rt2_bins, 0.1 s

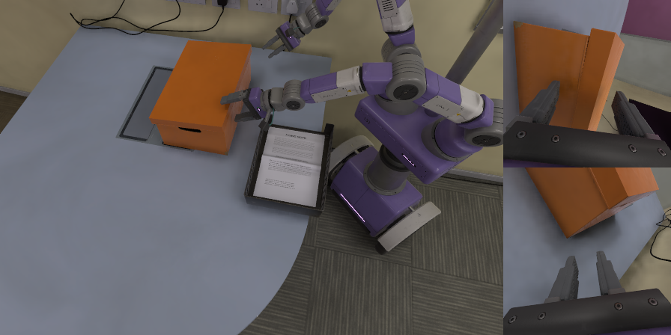R 304 -556 863, 69 -35 -63, 24 -71 66, 30. L 601 -335 918, 65 -61 -46, 33 -32 89, 80. Camera 926 325 1769, -26 -44 -86, -84 54 -2

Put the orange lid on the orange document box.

0 128 128 128 128 128 128 174 131 125 126 128 128 128 39
